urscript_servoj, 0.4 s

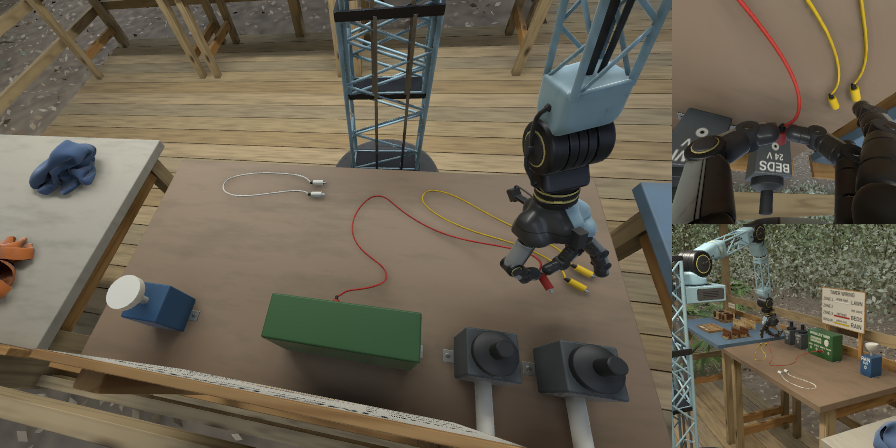R joints -22 66 5 101 11 -11 -99, 716 334 90, 36 20 -91, -39 92 5, 6, tips 0 -18 159, 30 95 176, 0 12 161, -30 95 176. Torso joints 812. Camera 967 37 698, -48 -17 -86, -13 98 -13
servoj([-0.3922, 1.1465, 0.0873, 1.7641, 0.1860, -0.1993, -1.7358])
rq_move(244)
set_thumb([0.000, -0.018, 0.159])
set_index([0.030, 0.095, 0.176])
set_middle([0.000, 0.012, 0.161])
set_ring([-0.030, 0.095, 0.176])
set_torso([0.812])

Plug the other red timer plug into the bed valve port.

servoj([-0.6416, 1.2124, -0.1338, 1.6323, 0.5018, -0.0983, -1.5425])
rq_move(255)
set_thumb([0.000, 0.001, 0.147])
set_middle([0.000, -0.014, 0.142])
set_ring([-0.030, 0.095, 0.177])
